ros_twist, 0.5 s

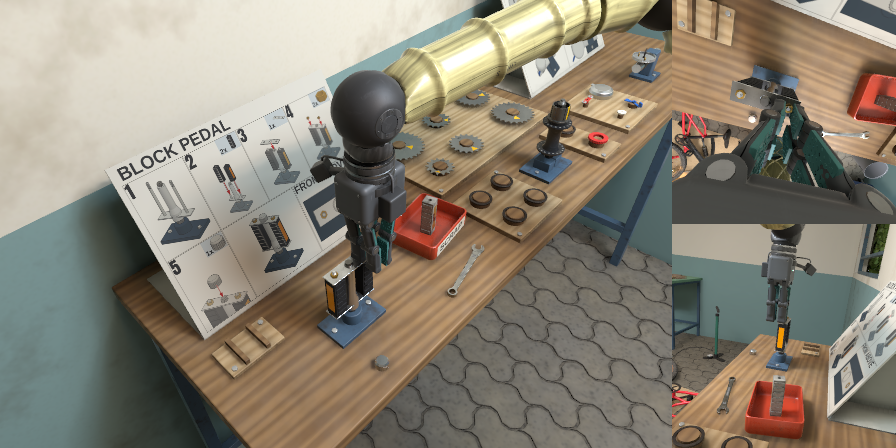R 699 -199 147, 0 0 -100, -41 -91 0, 9. Camera 525 294 667, 31 -68 -66, -93 -37 -6

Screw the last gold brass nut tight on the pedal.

twist: {linear: {x: 0.000, y: -0.005, z: 0.006}, angular: {x: 0.00, y: 0.01, z: 0.32}}
gripper: {position: 0.020}
